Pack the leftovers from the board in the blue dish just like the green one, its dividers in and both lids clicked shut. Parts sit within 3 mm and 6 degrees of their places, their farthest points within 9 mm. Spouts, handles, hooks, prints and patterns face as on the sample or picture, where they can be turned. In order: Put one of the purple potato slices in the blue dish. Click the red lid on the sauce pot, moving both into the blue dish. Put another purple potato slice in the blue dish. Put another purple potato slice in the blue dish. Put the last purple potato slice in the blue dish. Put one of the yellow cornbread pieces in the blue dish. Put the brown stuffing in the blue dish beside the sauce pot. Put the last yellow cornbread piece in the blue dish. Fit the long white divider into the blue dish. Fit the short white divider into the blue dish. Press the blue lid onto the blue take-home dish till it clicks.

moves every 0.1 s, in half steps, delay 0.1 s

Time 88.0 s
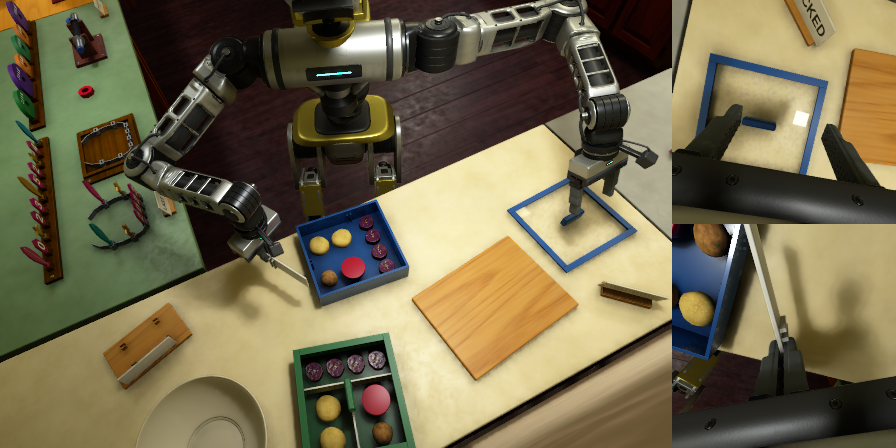C558 R446712361500600500438500422003e383670393 L623703381516594470412500452086e612648470

R601498537500532500500e558490450
R601500537500532498500e571490451
R601500539502534498500e573490454
R599500539502534498500e581494460
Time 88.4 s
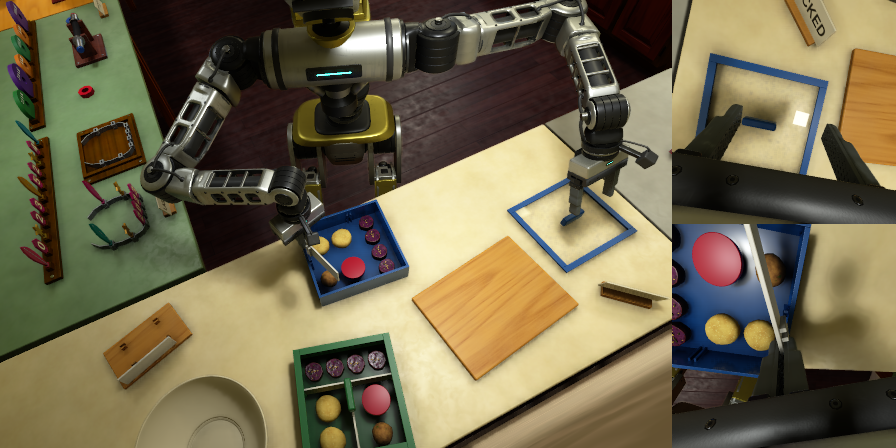C558 R468712369500600500421500439003e398668383 L623703381516594470412500452086e612648470

R599500537500532500500e585486462
R593502533500534500500e586490470
R584506530500534500500e579500480
R562516523500526498500e560514494
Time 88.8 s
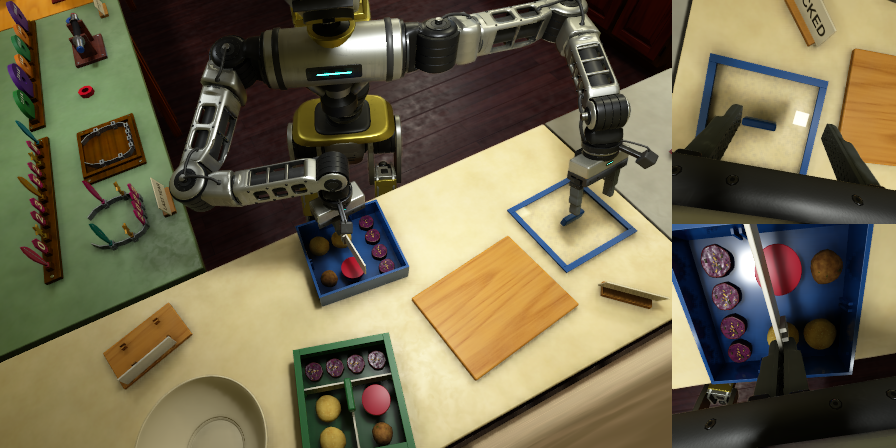C558 R488712377499600501408500460003e417667376 L623703381516594470412500452086e612648470

R541522515500516498500
R521516508500508500500
hold
R500500500
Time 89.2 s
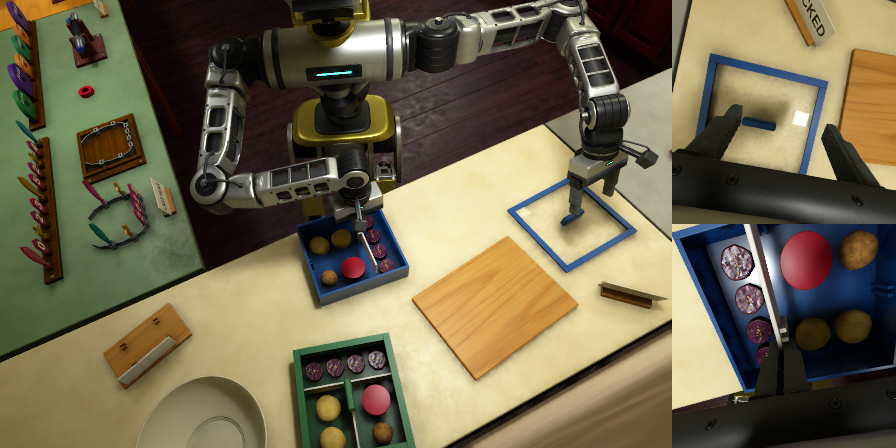C558 R494715379500600500406500467003e422669376 L623703381516594470412500452086e612648469

hold
hold
hold
R500508500
R498516498500502498500
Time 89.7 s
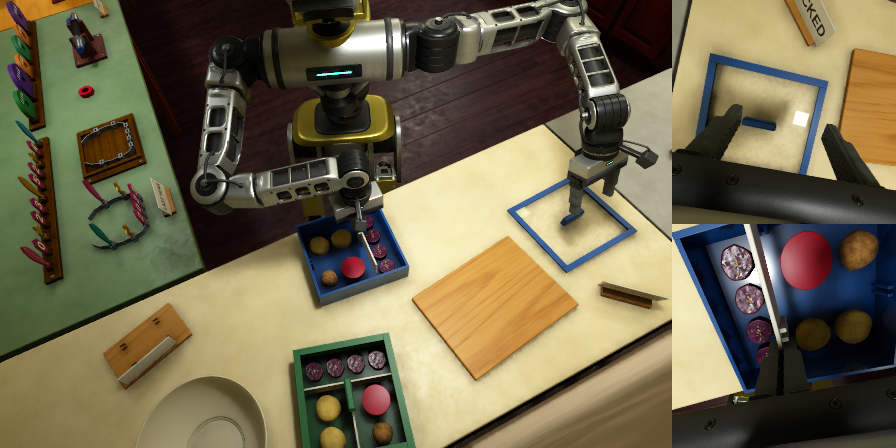C558 R494716379500600500406500467003e422669376 L623703381516594470412500452086e612648470

R498520498
R500522500
R500524500
R500524500
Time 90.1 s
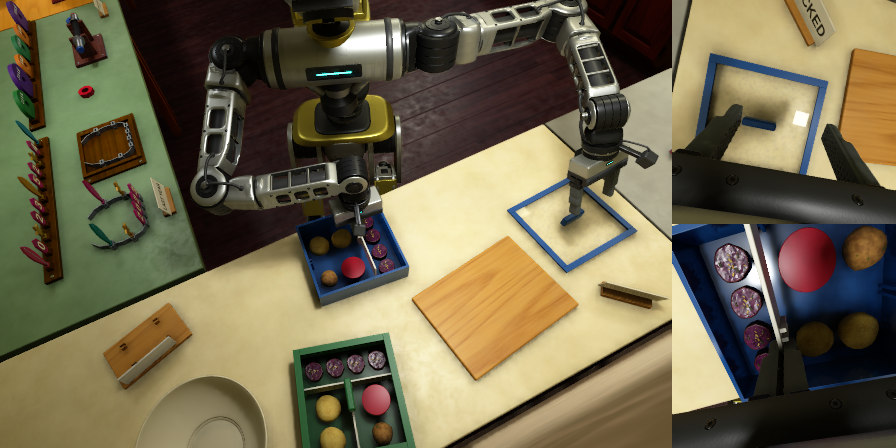C558 R493721379501600500405501468003e421672377 L623703381516594470412500452086e612648470

R500518500
hold
hold
hold
R500518500500500502500
